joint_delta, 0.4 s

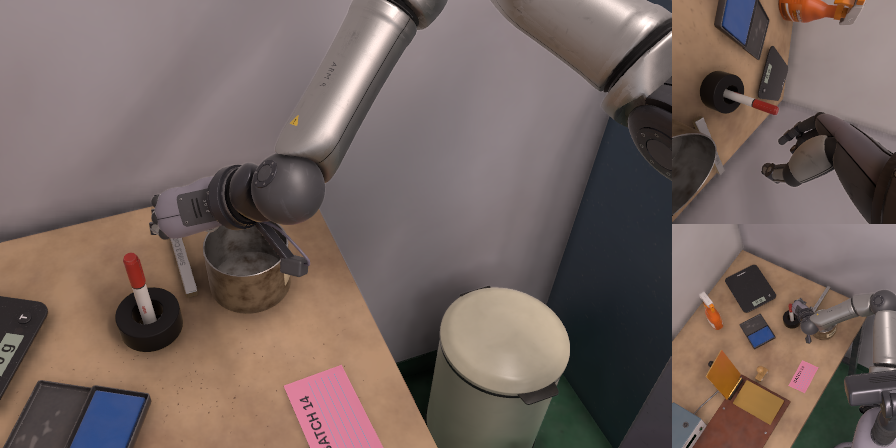R joints 157 69 -6 110 -148 -65 54, 433 -512 928, -19 -73 -65, 97 -25 -1, 20, tips 12 17 105, 13 62 105, 6 36 63, -8 34 55. Torso joints 768. Camera 615 81 1525, -39 -58 -72, -83 55 0

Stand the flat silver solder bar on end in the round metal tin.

R606413237361632902550499t500500500m500500499r500500500
